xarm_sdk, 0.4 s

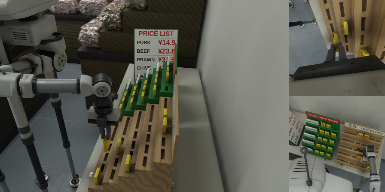R 557 -280 187, 0 -1 -100, 100 0 0, 11. Base. Camera 761 -900 783, -8 84 -54, 99 12 3
arm.set_servo_cartesian([557.5, -279.9, 187.3, 179.9, 0.5, 90.3])
arm.set_gripper_position(84)
base.move(0.0, 0.0, 0.0)

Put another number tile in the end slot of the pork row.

arm.set_servo_cartesian([607.8, -199.4, 226.1, 179.7, 0.2, 90.3])
arm.set_gripper_position(0)
